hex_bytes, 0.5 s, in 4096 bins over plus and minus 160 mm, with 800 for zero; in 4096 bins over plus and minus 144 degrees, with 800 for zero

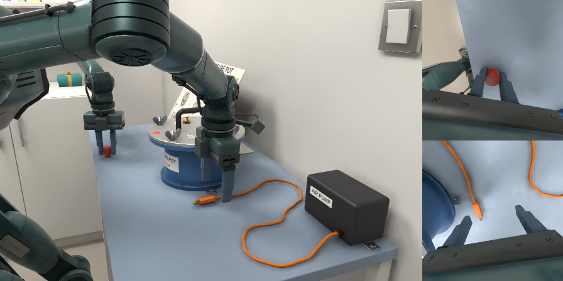R 11 336 690, -3 100 4, 42 5 -91, 89. L -319 380 1022, 0 100 0, 100 0 5, 27. Base. Camera 402, 0 32 95, 100 0 0

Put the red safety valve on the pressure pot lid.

8008008008008008003067E085E69D7FA7FF7BDD54800800800
